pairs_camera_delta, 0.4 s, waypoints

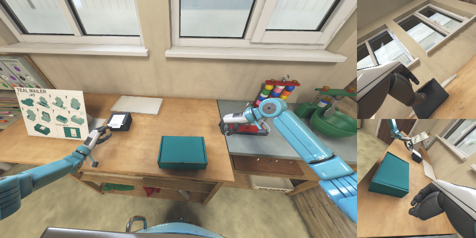R 235 68 589, 0 71 71, -85 -37 38, 5, tips 15 37 125, 21 57 125, 4 57 125. L -404 74 704, 32 -22 92, -18 94 29, 16, tips 15 -25 125, 15 -69 125, 6 -43 74. Base. Head 3 45. Camera 625, 0 -71 -71

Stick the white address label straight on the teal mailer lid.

R: position x=+0 y=+0 z=+0 thumb thumb_x=+0 thumb_y=+0 thumb_z=+0 index index_x=+0 index_y=+0 index_z=+0 middle middle_x=+0 middle_y=+0 middle_z=+0 | L: position x=+9 y=-15 z=+16 rotation rx=+0.0 ry=+0.0 rz=+0.0 grip=+1 thumb thumb_x=+0 thumb_y=+1 thumb_z=+0 index index_x=+0 index_y=+0 index_z=+0 middle middle_x=+0 middle_y=+0 middle_z=+0 | base forward=+0 left=+0 turn_left=+0.0
